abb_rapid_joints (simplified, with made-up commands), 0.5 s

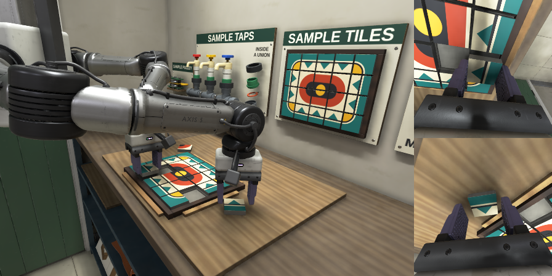R joints 87 42 -97 68 91 -80 119, 642 -351 54, 0 0 -100, -100 6 0, 57. L joints 92 -14 -104 79 95 -76 37, 416 -202 57, 0 0 -100, -82 -57 0, 47. Torso joints 243. Base. Camera 556 -833 352, 4 95 -32, 100 -3 2
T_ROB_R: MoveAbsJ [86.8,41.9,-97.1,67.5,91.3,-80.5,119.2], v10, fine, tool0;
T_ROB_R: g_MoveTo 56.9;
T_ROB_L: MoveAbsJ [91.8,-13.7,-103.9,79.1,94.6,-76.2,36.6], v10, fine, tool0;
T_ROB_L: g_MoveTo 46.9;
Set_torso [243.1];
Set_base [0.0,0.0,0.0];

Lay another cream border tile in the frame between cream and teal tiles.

T_ROB_R: MoveAbsJ [84.9,41.3,-97.1,66.4,90.6,-78.9,118.9], v40, fine, tool0;
T_ROB_L: MoveAbsJ [90.4,-14.1,-104.8,78.3,93.6,-75.5,36.4], v30, fine, tool0;
T_ROB_L: g_MoveTo 38.0;
Set_base [0.1,0.0,0.0];
